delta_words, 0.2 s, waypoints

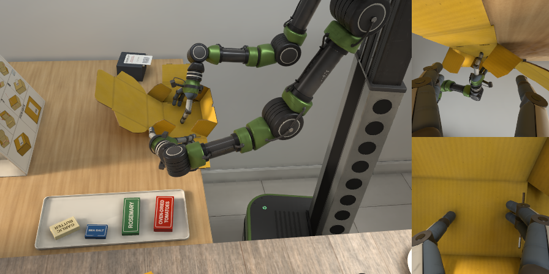R -48 1075 1442, -35 94 -5, -25 -4 97, 90, tips 0 -54 145, 12 53 146, -12 53 146. L -67 1010 1216, 19 38 91, -97 -6 23, 126, tips 0 75 145, 12 -74 147, -12 -74 147. Base. Camera 1096, 3 64 77, 100 -5 0

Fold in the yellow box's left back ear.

R right 2 down 12 tipaway 1 close 1t500500501i500500500m500498502 L left 3 down 2 away 25 tipaway 0t500500500i500500500m500500500 B500500500
